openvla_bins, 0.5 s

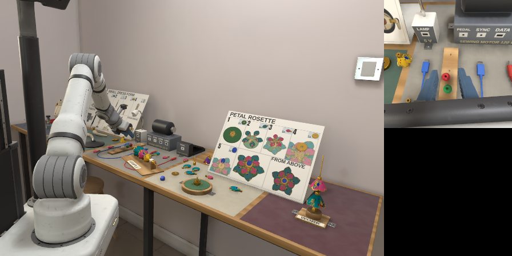R -339 37 1476, 33 53 78, 87 16 -47, 33. Base. Camera 475, 5 -97 -23

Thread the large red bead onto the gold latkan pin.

125 137 137 129 126 128 77 128 128 128
